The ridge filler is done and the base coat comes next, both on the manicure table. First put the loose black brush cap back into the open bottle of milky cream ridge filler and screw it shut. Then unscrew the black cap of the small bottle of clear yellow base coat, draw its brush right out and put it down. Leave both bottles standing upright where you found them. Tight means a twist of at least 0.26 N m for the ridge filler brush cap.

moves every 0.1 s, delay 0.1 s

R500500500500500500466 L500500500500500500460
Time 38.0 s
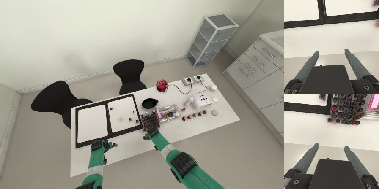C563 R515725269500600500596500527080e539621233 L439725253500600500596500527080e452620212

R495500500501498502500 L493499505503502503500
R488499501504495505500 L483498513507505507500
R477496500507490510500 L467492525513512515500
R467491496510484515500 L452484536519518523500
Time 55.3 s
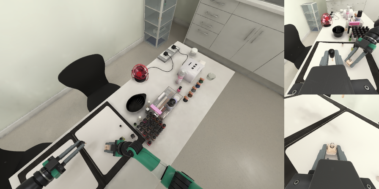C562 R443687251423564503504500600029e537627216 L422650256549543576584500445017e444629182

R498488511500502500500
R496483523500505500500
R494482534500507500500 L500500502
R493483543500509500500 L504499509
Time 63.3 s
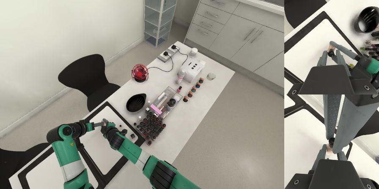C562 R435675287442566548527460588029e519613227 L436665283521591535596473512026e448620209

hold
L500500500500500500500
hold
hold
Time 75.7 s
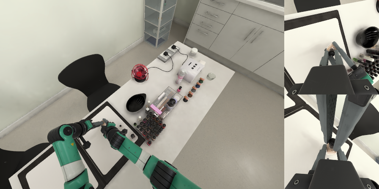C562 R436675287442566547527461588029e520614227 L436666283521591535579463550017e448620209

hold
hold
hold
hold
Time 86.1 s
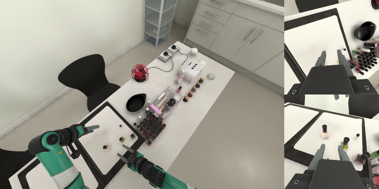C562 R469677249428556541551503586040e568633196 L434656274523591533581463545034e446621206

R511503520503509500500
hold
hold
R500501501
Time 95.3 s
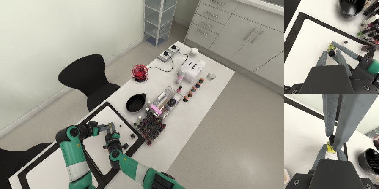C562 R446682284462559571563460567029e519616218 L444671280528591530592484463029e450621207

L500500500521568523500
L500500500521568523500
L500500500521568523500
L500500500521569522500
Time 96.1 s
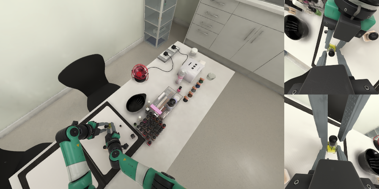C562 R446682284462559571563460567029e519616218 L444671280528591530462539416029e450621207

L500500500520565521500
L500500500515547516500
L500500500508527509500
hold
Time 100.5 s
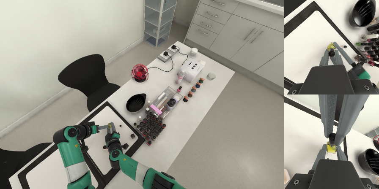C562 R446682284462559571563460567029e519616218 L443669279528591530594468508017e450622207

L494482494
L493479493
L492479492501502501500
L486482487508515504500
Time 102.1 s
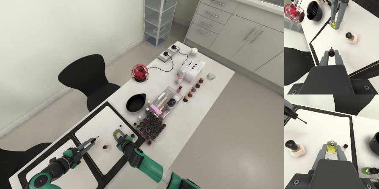C562 R459683271443564551563496577029e544630210 L428668258533571562520559422017e453631182

R522508475497497503500 L497508483531532537500
R518510481498497502500 L498507484530529539500
R513510487499498501500 L498507485530527540500
R507509493 L498507485529524542500
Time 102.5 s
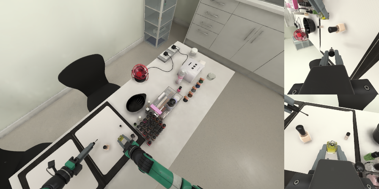C562 R466685263439564546561500580029e554632204 L427670253530560574467579449017e458632176

R503507496 L498507486528522543500
R501505498 L498507486526519544500
R500503499500500500511 L498507486525517545500
R500501500 L498508487523514546500
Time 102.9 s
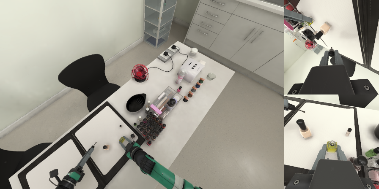C562 R467688262438564546560500580029e556632203 L427672248523548585424563485017e465633171

L498511487521511546500
L498518487518508544500
L498524488515506540500
L498524492509503528500
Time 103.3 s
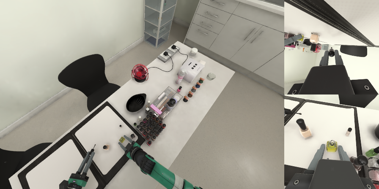C562 R467688262438564546560500580040e556632203 L426676244512536592402519506017e471633169

R501499500 L500521496
R505496496 L500517499
R511492492501500501500 L500514500
R518483486503500504500 L500511500
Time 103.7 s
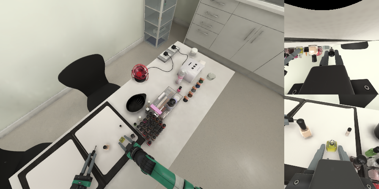C562 R468687262438564546560500580040e556633203 L426683242508533594400501508017e471633169

R523474483505500507500 L500508500
R524465482506500508500 L501505500
R521461484506500507500 L501503500500500500500
R516463488504500505500 L500501500
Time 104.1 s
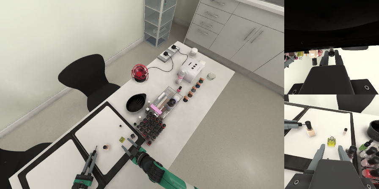C562 R475679256435558549560501580040e566633197 L426686242508533594400500508017e470633170

R511470492
R507481495501500502500
hold
hold
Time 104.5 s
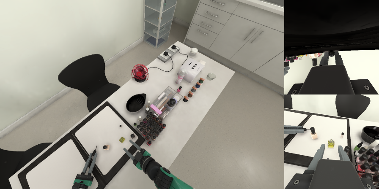C562 R479670254433554550560500580040e573632193 L426686242508533594400500508017e469633170

hold
hold
hold
hold
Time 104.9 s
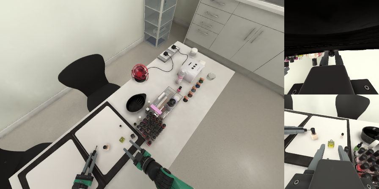C562 R479669253432554550560500580040e574632193 L426686242508533594400500508017e469633170

L500500500500500500523
hold
hold
hold
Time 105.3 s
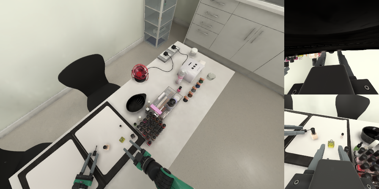C562 R479669253432554550560500580040e574632193 L426686242508533594400500508040e469633170

L500499499
L499493495
L499486489
L498473484
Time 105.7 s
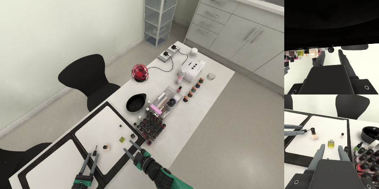C562 R479669253432554550560500580040e574632193 L426685241508533594400500508040e470633170

L499462482
L499453484
L499451487
L499456491501501500500
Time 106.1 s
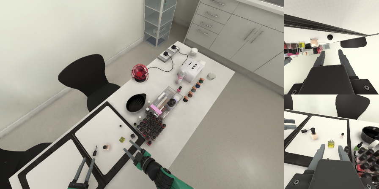C562 R479670253432554550560500580040e574632193 L425673236507533594400500508040e476632169

L500465494
L500478497
hold
hold
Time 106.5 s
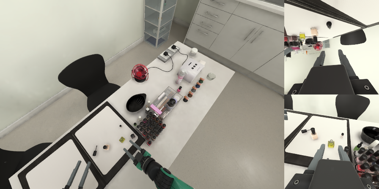C562 R479669253432554550560500580040e574632193 L425662234508533594400500508040e479632170

hold
hold
hold
hold
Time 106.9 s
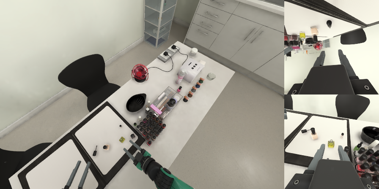C562 R479669253432554550560500580040e574632193 L425662234508533594400500508040e479632170

hold
hold
hold
hold
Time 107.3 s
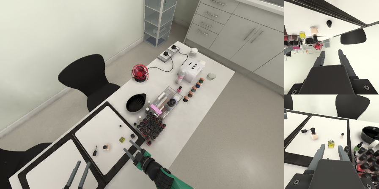C562 R479669253432554550560500580040e574632193 L425662234508532594400500508040e479632170

hold
hold
hold
hold
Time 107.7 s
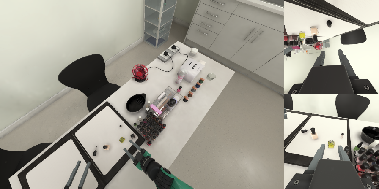C562 R479669253432554550560500580040e574632193 L425662234508532594400500508040e479632170

hold
hold
hold
hold
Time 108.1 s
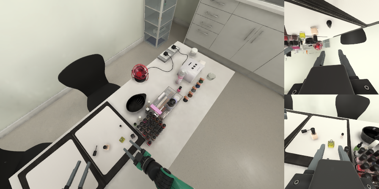C562 R479669253432554550560500580040e574632193 L425662234508532594400500508040e479632170

hold
hold
hold
hold
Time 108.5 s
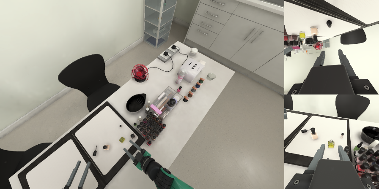C562 R479669253432554550560500580040e574632193 L425662234508532594400500508040e479632170

hold
hold
hold
hold
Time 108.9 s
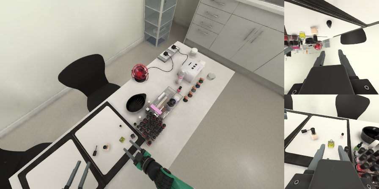C562 R479669253432554550560500580040e574632193 L425662234508532594400500508040e479632170

hold
hold
hold
hold
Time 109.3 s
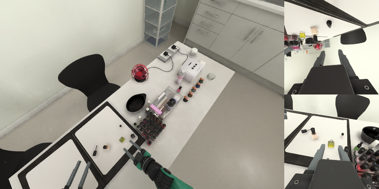C562 R479669253432554550560500580040e574632193 L425662234508532594400500508040e479632170

hold
hold
hold
hold
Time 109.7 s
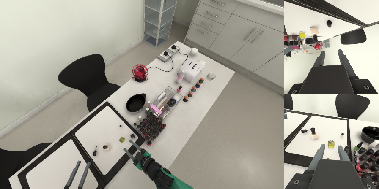C562 R479669253432554550560500580040e574632193 L425662234508532594400500508040e479632170

hold
hold
hold
hold
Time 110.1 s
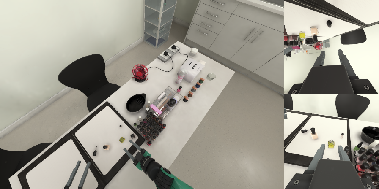C562 R479669253432554550560500580040e574632193 L425662234508532594400500508040e479632170

done
